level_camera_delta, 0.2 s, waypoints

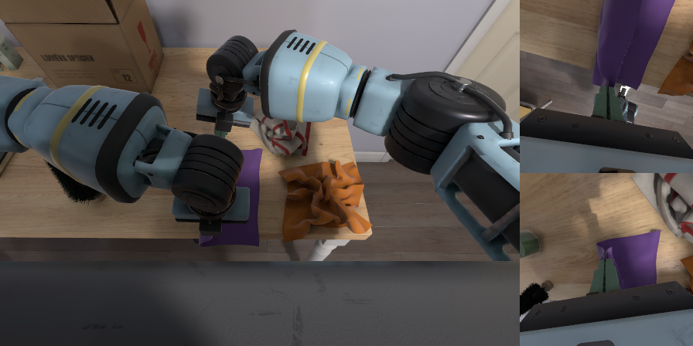R -95 468 395, -25 97 9, 97 25 2, 1. L -86 460 176, -12 99 9, 99 12 1, 2. Base. Head 0 58. Camera 1336, 0 85 53, 100 0 0

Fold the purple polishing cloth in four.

R513511501500500501499 L513512500500500504503 B500500500
